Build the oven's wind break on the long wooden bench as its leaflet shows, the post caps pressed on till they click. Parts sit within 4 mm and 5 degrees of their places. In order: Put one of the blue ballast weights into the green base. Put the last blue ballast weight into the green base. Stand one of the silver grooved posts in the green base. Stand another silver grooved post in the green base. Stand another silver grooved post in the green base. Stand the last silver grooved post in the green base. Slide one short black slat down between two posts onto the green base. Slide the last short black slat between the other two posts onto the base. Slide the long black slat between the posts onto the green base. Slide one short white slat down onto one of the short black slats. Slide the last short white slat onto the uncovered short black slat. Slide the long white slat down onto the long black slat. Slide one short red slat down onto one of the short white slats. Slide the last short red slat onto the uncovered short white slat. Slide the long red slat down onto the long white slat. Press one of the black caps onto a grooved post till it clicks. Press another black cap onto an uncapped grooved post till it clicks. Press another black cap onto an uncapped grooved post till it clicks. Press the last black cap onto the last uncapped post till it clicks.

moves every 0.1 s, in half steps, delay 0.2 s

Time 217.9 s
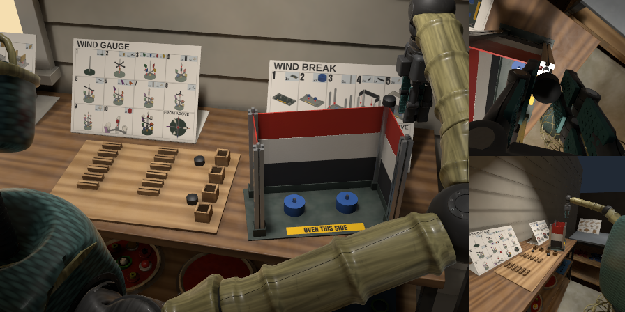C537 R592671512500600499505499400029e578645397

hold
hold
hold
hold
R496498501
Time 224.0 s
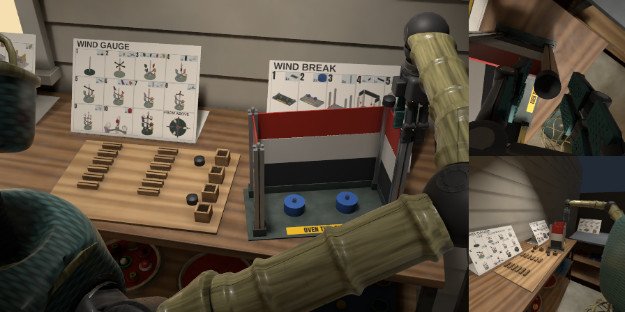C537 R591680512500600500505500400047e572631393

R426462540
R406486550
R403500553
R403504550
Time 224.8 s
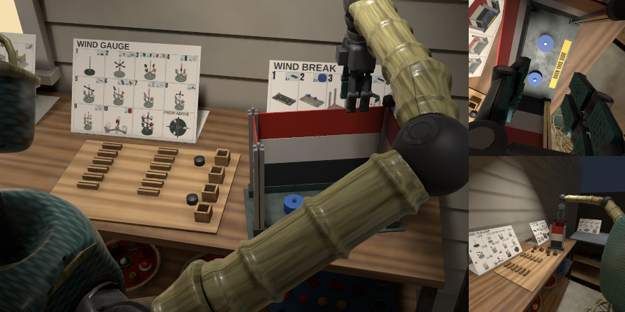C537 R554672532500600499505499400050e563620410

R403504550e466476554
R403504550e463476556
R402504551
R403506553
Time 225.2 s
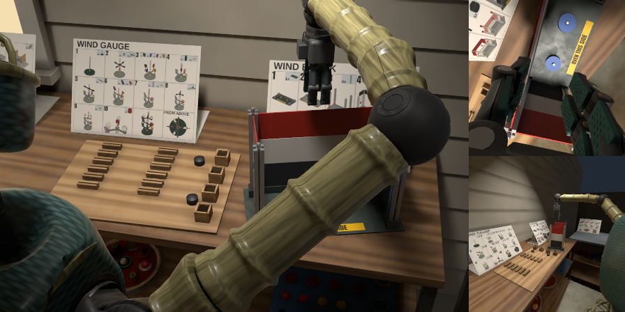C537 R537673541500600499505499400050e556616423

R405506552
R406510550
R405514549
R410528548
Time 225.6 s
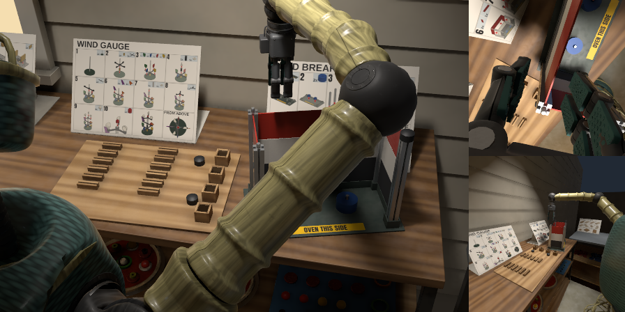C537 R516675552500600499505499400050e547613436

R416546547
R426564540
R434576534e469516552
R441584530
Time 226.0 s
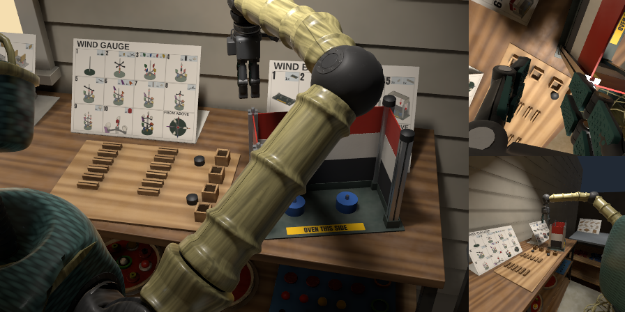C537 R496686563500600499505499400050e538615450

R442588529
R443588530
R445588532
R443586530
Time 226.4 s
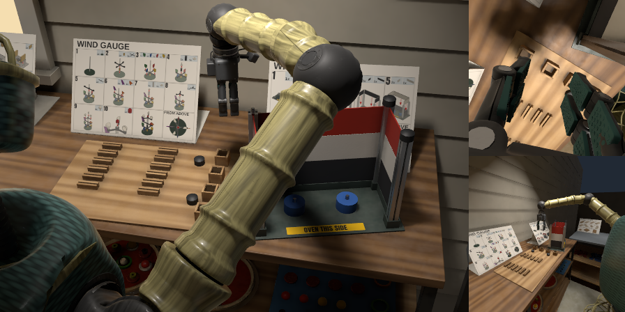C537 R486703569500600499505499400050e533620461

R445586529
R445588529
R444586528e462536552
R450582526
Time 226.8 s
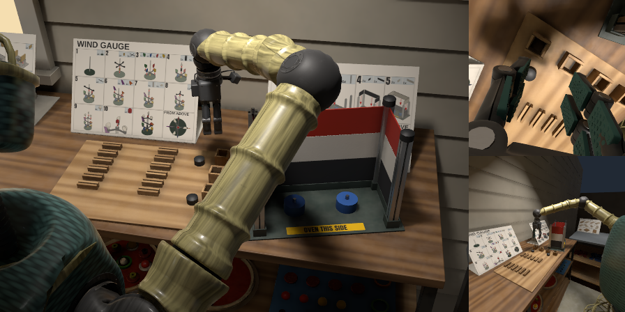C537 R472724576500600499505499400050e526629473

R459574522
R476556514
R491534504
R497514499
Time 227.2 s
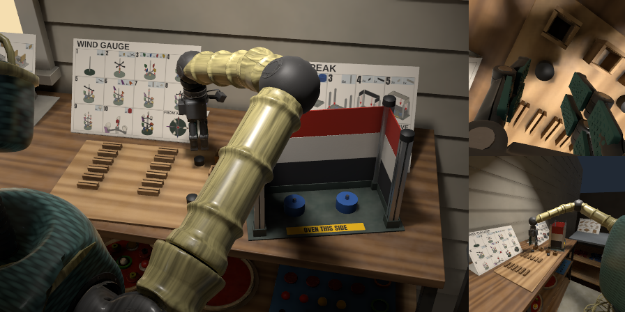C537 R465738580500600499505499400050e520637482

R499504498
hold
hold
hold
hold
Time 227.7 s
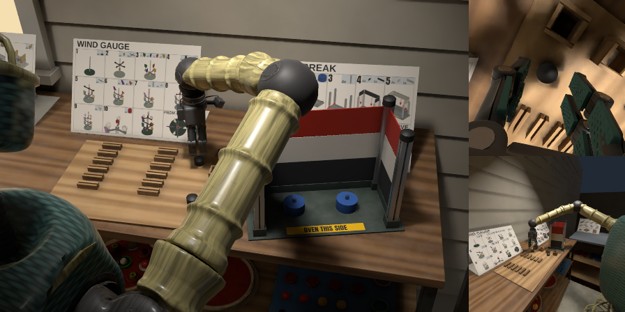C537 R465739580500600499505499400050e520637483

R502500499
hold
R502500499
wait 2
R500512500
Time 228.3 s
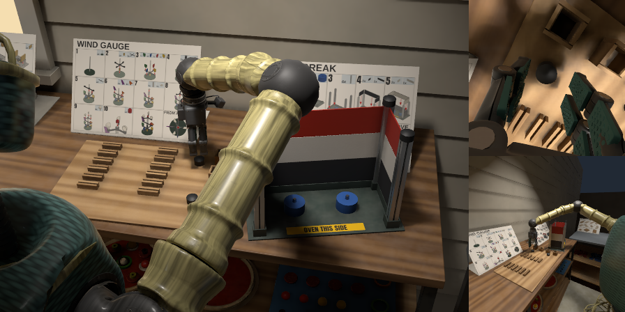C537 R465739580500600499505499400050e520637482

R500528500
R500544500
R500550500
R499544498
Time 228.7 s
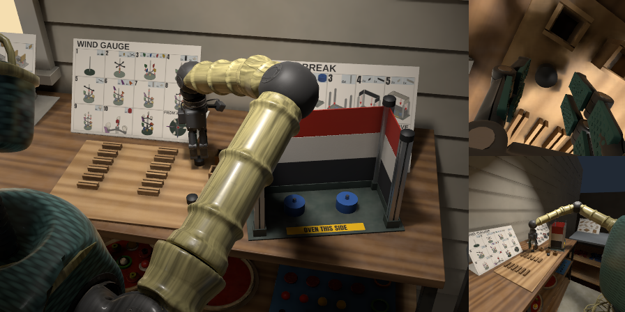C537 R465745580500600499505499400050e520640484

R499534498e496510508
R500516500
hold
hold
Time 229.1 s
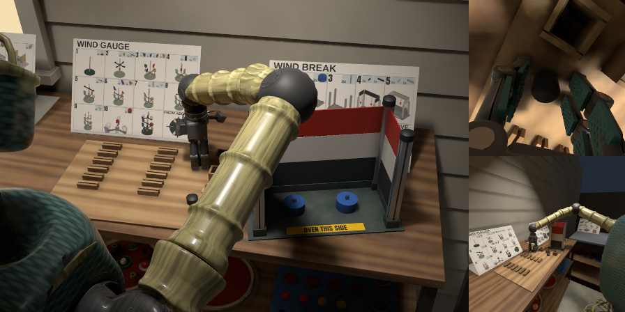C537 R465752580500600499505499400050e520643485

R500500500500500500460
R500500500500500500460
R499500498500500500460
R499500498500500500468
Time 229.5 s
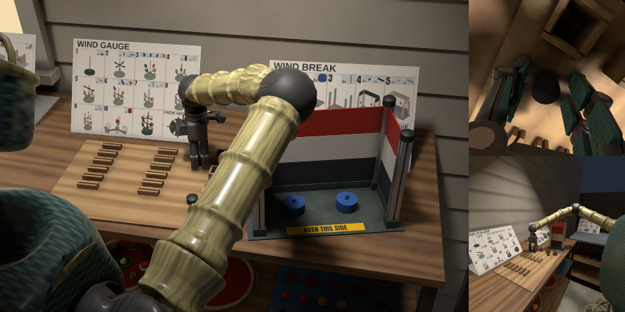C537 R465752580500600499505499400031e520643485

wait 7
R498502501
hold
hold
R500502500
R500500500
R500490500
R502476499
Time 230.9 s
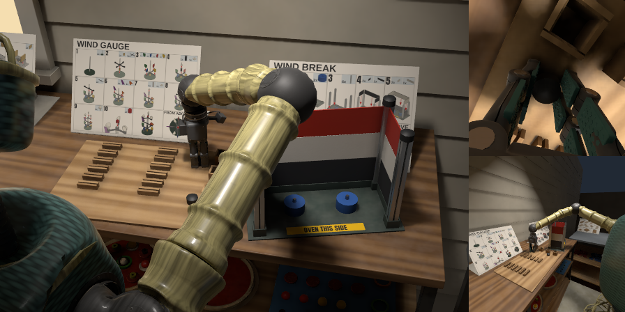C537 R465752580500600499505499400029e520643485

R507450493
R514428486
R527414475
R535408470
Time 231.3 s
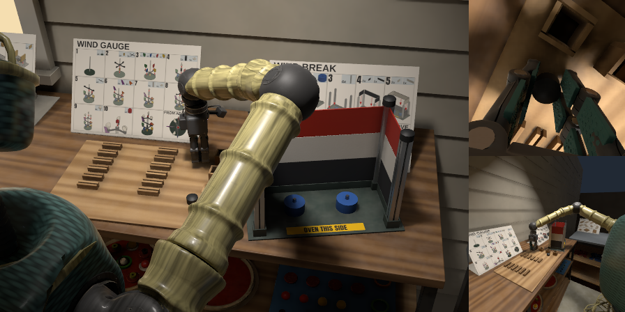C537 R468740578500600500505500400029e522638482

R540408466e529446447
R538408467
R537406466
R537408466
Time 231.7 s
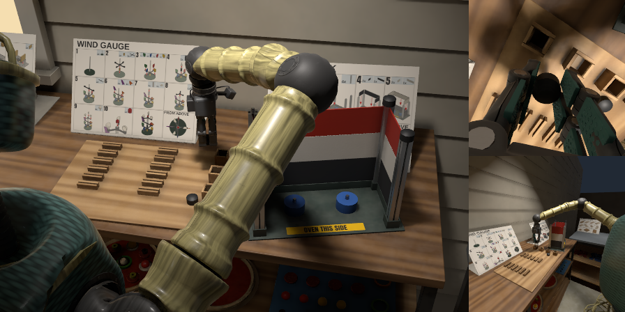C537 R475723571500600500505500400029e528627470

R539408465
R539408465
R538408467
R538408467e514460445
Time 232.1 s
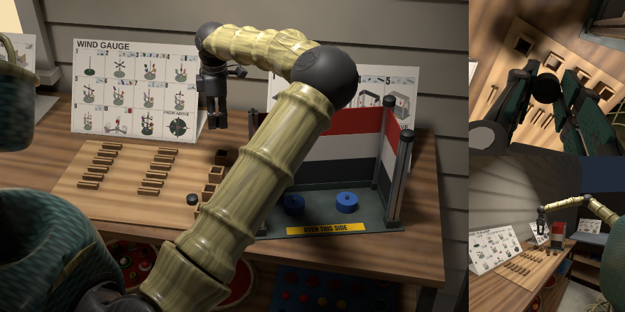C537 R483703564500600500505500400029e535619458

R539410465
R542410462
R549418458
R554426455
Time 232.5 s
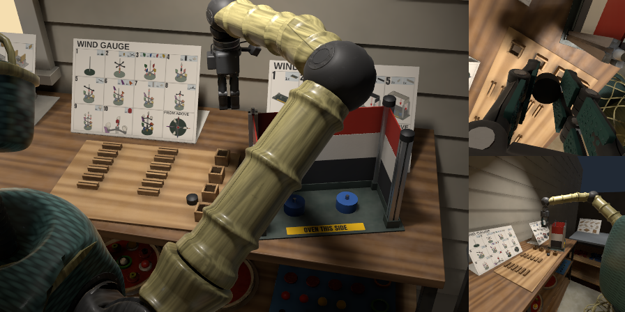C537 R492684556500600500505500400029e538611446

R553438453
R548452456
R532484472
R514510488
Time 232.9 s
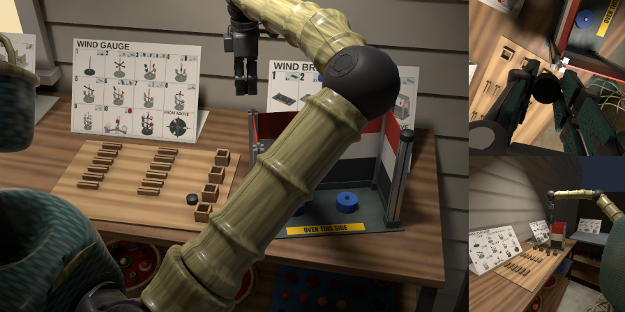C537 R504670546500600500505500400029e544608433

R502516499
hold
hold
hold
